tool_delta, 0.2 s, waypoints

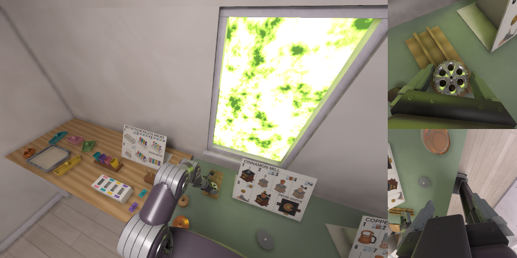R 471 649 -16, -14 99 -1, 1 -1 -100, 94. L 133 963 496, 53 81 26, 44 1 -90, 86. Base. Camera 1866, 0 65 76, 100 0 0

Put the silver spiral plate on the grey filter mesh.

R500500500 L514505482499500501496 B500500500
